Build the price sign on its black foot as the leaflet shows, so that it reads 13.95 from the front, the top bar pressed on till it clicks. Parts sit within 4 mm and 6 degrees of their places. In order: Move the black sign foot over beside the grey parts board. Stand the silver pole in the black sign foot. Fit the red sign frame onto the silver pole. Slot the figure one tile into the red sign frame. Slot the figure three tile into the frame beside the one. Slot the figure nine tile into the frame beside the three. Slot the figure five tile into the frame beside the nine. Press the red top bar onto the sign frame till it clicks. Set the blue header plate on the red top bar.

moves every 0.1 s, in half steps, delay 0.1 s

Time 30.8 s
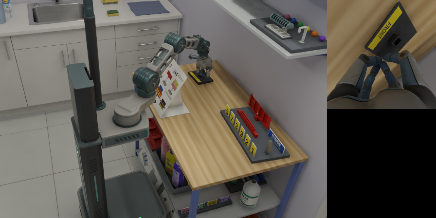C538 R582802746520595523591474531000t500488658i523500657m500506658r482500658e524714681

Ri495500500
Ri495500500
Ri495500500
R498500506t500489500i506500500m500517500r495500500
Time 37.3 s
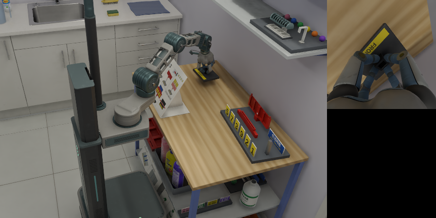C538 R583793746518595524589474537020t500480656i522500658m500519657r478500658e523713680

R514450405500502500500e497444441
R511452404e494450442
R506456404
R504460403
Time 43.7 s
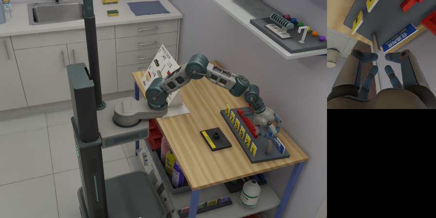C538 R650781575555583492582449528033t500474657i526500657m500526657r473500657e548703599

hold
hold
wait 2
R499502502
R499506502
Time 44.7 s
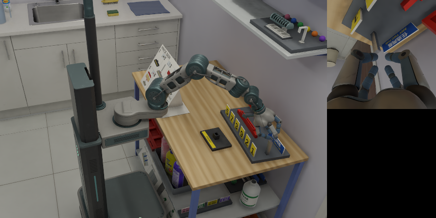C538 R650782575556583492581448528033t500474657i526500657m500526657r473500657e548703599

R501512496501500513500
R501520496501502520500
R500526494502502522500
R501534498502500518500
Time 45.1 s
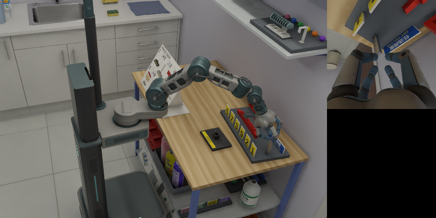C538 R650784574548587492585455527033t500474657i526500657m500526657r473500657e552706598

R500542496502500511500
R500542500
R500536500
R500522500
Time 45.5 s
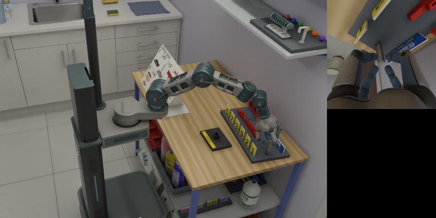C538 R650792574540591493589463527033t500474657i526500657m500526657r473500657e557712596

hold
hold
Rt500504500i495500500m500495500r504500500
hold
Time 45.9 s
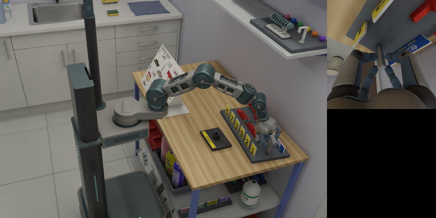C538 R650795574540591493589463527033t500474657i526500657m500526657r473500657e557713596

Rt500504500i495500500m500495500r504500500
Rt500504500i495500500m500495500r504500500
Rt500504500i495500500m500495500r504500500
Rt500504500i495500500m500495500r504500500
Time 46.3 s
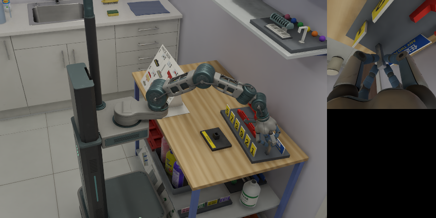C538 R650795574540591493589463527021t500480657i520500658m500520658r478500657e557713596

Rt500505500i495500500m500495500r505500500
Rt500505500i499500500m500495500r500500501
Rt500499500m500495500r499500500
Rt500503498i492500497m500494497r507500497
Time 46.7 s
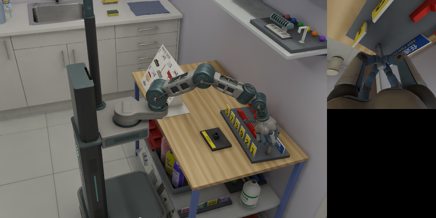C538 R650795574540591493589463527013t500483658i518500658m500516658r480500658e557713596

Rt500507496i486500493m500489493r514500493
Rt500511495i482500491m500485491r518500491
R500498500t500510495
R500486500i484500491
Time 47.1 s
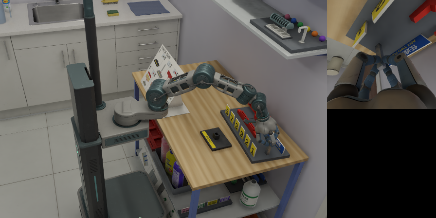C538 R650795574540591493589463527011t500484657i516500658m500514657r482500657e557713596

R500474500
R500468500
R500470500
R500482500
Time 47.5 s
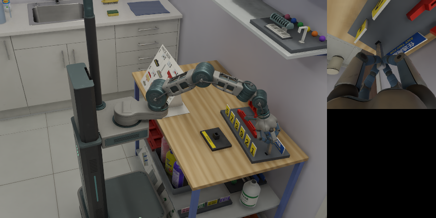C538 R650790574540591493589463527010t500484657i516500657m500514657r482500657e556712596

hold
hold
hold
R489486507497500497500t500514492i476500486m500479487r524500486
R475470516494500493500t500517490i472500482m500474483r529500482
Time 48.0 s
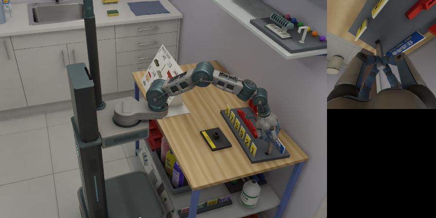C538 R650789574540591493589463527010t500484657i516500657m500514657r482500657e556711596

R455450530492500488500t500517490i471499481m500474482
R438440539490498488500
R427434545491496490500
R420438547492496493500i471499481r529499482
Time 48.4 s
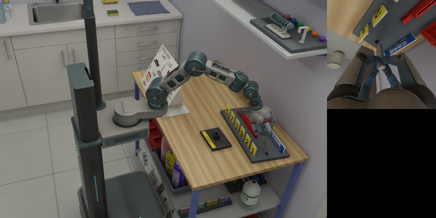C538 R641779579547587488586458529009t500485656i515500657m500513656r482500657e544699604

R410458545495496496500
R402478544497494501500
R397500540500494506500
R397518536503494510500
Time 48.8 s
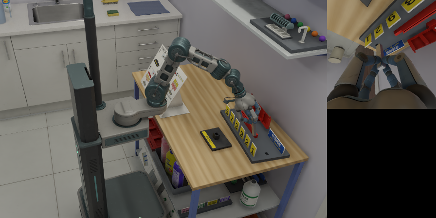C538 R623770589552585487583455534009t500485656i515500657m500513656r482500657e524688614

R397530534504496512500
R398534532505496515500
R402534533506496519500
R410534530507496520500
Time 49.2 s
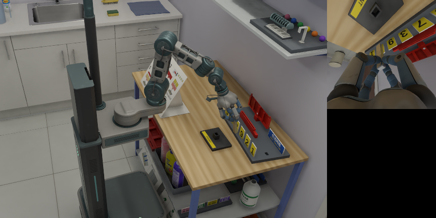C538 R601775596546588490584460536009t500485656i515500657m500513656r482500657e509684620

R434530522506498519500
R458524514504498517500
R480516507504498512500
R493506502
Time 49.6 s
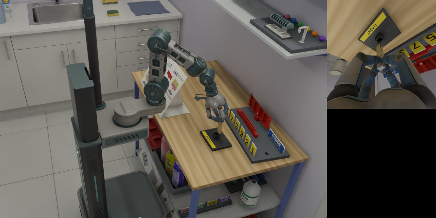C538 R586781601535593494588469537009t500485656i515500657m500513656r482500657e503684622

hold
Ri471499481m500475483r529499481
Ri471499481r529499482
R503502503500500504500i471499481r529499482
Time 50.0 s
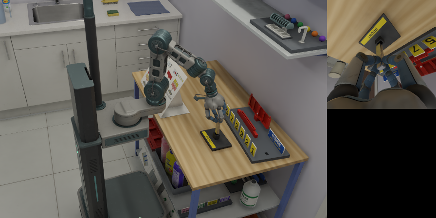C538 R585782602533594495588471537009t500485656i515500657m500513656r483500657e503684621

R505506508502500507500i471499481r529499482
R505512508500500506500i471499481r529499482
R503516503500500504500i471499481r529499482
R500518500i471498481r529498482
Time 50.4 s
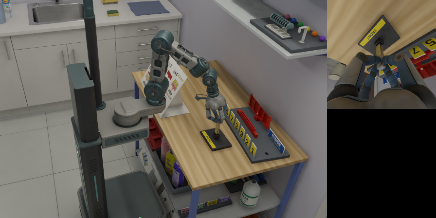C538 R585784603529596496589474537009t500485656i515500657m500513656r483500657e506684621

R500520500i471498481r529498482
R500522500i471498481r529498482
R499524502i471498481r529498482
R498526499i471498481r529498482
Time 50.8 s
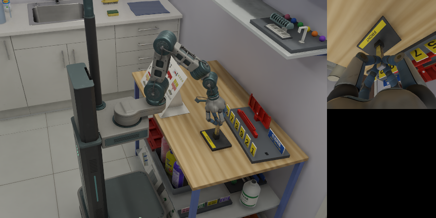C538 R585789603529596496590475537009t500485656i515500657m500513656r483500657e509684620

R500524500i471498481r529498482
R500514500i471498481r529498482
Ri471498481r529498482
Rt500516491i471498481m500475484r529498482
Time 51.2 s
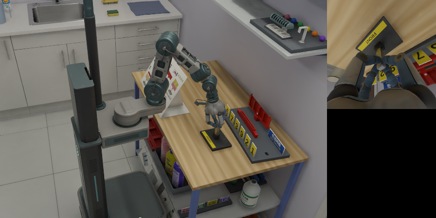C538 R585792603529596496589475537009t500485656i515500657m500513656r483500657e512685619

Ri471498481r529498481
Rt500512494i477498487m500481489r523498487
Rt500504498i492499496m500493496r508499496
Rt500499500i501500500m500501500r499500500
Rt500497500i503500500m500503500r497500500
Rt500496500i504500500m500504500r496500500
hold
Rt500499500i503500500m500503500r499500500
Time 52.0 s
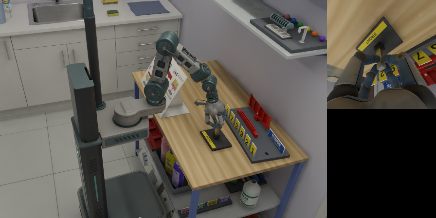C538 R585792603529596496589475537017t500481656i519500657m500517657r478500657e512685619

Rt500499500m500504500
R500496500t500494501i506500500m500508501r496500500
R500482500
R502466501t500495501
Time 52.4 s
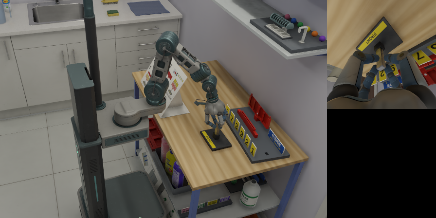C538 R585792603529596496589475537027t500477657i523500658m500523657r476500657e512685619

R504448501500498496500
R511438506498496493500m500501500
R532440516495494485500e473500522
R555448529493490478500t500497500i503500500m500504500r497500500
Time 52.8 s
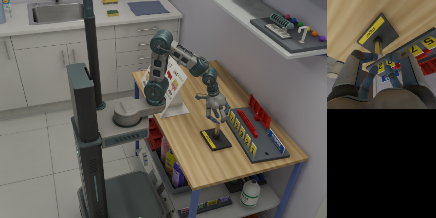C538 R587780604533594496588471539033t500474658i526500658m500526658r474500657e505684621

R575458539494486476500
R586466543493482478500i503500500
R593476544494480483500t500499500
R594480546495478485500
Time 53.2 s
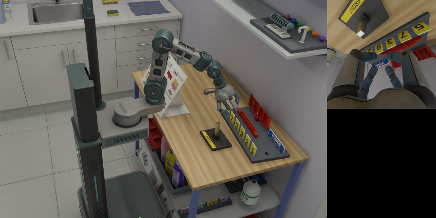C538 R604772612548588496577460550039t500471658i529500658m500529658r471500657e507684624

R594482546494476487500
R594486546492474488500
R592494552493470491500
R590502557492468493500
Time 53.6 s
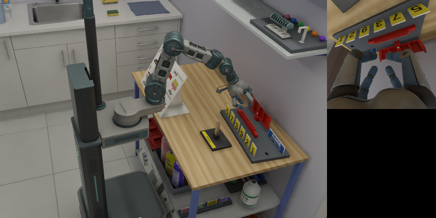C538 R624768623555584501564458565040t500471658i530500658m500530658r471500657e519687624

R586512560494470493500
R580520565495472496500
R574526564496476499500
R565530559496480499500
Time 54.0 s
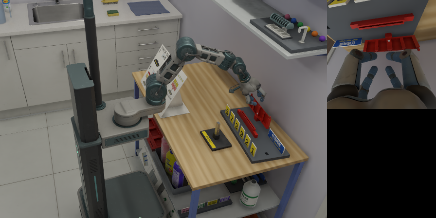C538 R642771636555583509547460578040t500471658i530500658m500530658r471500657e535694625

R550530544498484499500
R531526527500490500500
R515514510
R505504504501498498500
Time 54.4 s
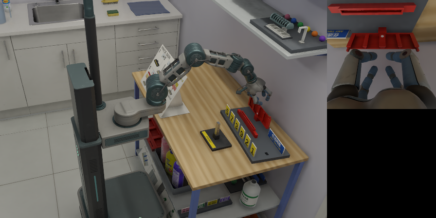C538 R651777645554583513540461583040t500471658i530500658m500530658r471500657e547702627

R499500502
hold
R501502498
R500512500500500506500
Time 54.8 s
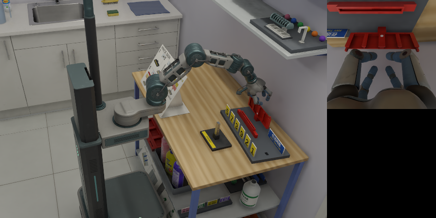C538 R651777645554583514539461583040t500471658i530500658m500530658r471500657e547703627

R500522500498500512500
R502536501496500518500
R502546501496500522500
R502550501497500518500
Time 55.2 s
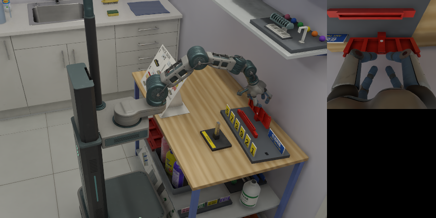C538 R651783645546588512542467584040t500471658i530500658m500530658r471500657e551707627

R502548501498498510500
R500540500499498504500
R500534500
R500520500
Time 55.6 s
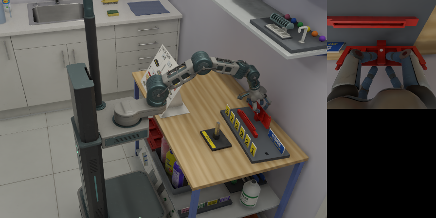C538 R651792645539591511544471585040t500471658i530500658m500530658r471500657e557714627

hold
hold
Rt500505500i495500500m500494500r505500500
hold
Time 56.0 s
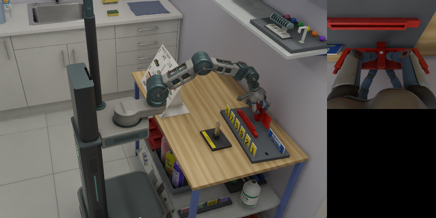C538 R651794645540591511544471585040t500471658i529500658m500529658r471500657e557714628

Rt500505500i495500500m500494500
R500500500t500506500i495500500m500494500r505500500
Rt500505500i495500500m500494500r505500500
Rt500501500i495500500m500499500r505500500
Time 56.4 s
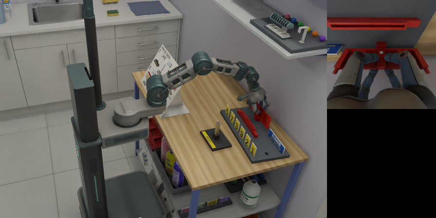C538 R651794645540591511544471585026t500478658i523500658m500523658r477500657e557714628

Rt500503499i497500499m500496498r502500499
Rt500506497i493500496m500491495r507500496
Rt500509496i489500494m500487494r511500494
R500500500t500507497i491500496m500491496r508500496
R500496500
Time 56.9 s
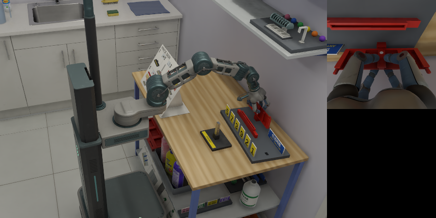C538 R651794645539591511544471585022t500479658i522500657m500520657r479500657e557715628

R500484500
R502470501
R500462500
R500464500t500508496i489500495m500490496r509500496
